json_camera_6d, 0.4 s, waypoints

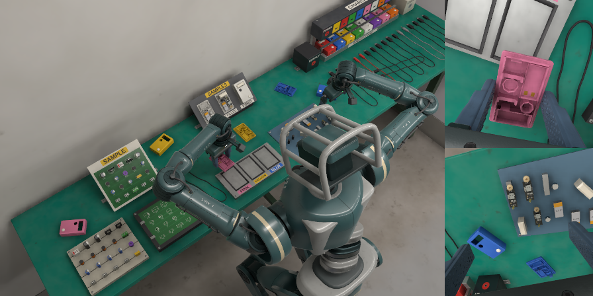R 428 -189 1740, 1 36 93, -79 57 -22, 110. L -3 42 1678, 3 59 81, -72 57 -39, 53. Base. Camera 1474, -3 -59 -81
{"right": {"position": [0.428, -0.189, 1.740], "rotation": [0.609, 0.738, -0.289, -0.793, 0.570, -0.216], "gripper": 0.110}, "left": {"position": [-0.003, 0.042, 1.678], "rotation": [0.695, 0.572, -0.436, -0.719, 0.574, -0.392], "gripper": 0.053}, "base": [0.000, 0.000, 0.000]}

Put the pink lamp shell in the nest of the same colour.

{"right": {"position": [0.428, -0.189, 1.741], "rotation": [0.609, 0.738, -0.290, -0.793, 0.569, -0.217], "gripper": 0.110}, "left": {"position": [0.045, 0.093, 1.690], "rotation": [0.613, 0.625, -0.484, -0.789, 0.511, -0.340], "gripper": 0.051}, "base": [0.000, 0.000, 0.000]}
